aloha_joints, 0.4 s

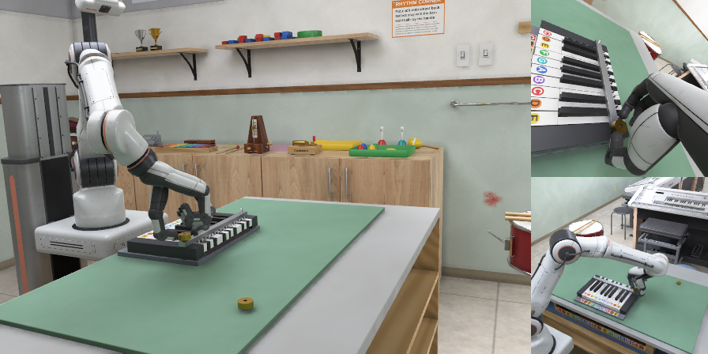R joints 42 26 92 16 87 -140, 552 -255 63, 4 3 -100, 56 83 4, 15, tips 24 40 154, 25 93 157, 9 62 106, -14 57 94, -30 56 84. Torso joints 385. Base. Camera 1200 -1173 387, -43 89 -17, 90 43 -4
[0.736, 0.456, 1.601, 0.281, 1.512, -2.449, 0.11, 0.024, 0.040, 0.154, 0.025, 0.093, 0.157, 0.009, 0.062, 0.106, -0.014, 0.057, 0.094, -0.030, 0.056, 0.084, 0.385, 0.000, 0.000, 0.000]

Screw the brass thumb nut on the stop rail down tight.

[0.684, 0.628, 1.341, -0.034, 1.914, -2.849, 0.11, 0.024, 0.040, 0.154, 0.024, 0.092, 0.156, 0.009, 0.062, 0.105, -0.014, 0.057, 0.094, -0.030, 0.056, 0.083, 0.385, 0.000, 0.000, 0.000]
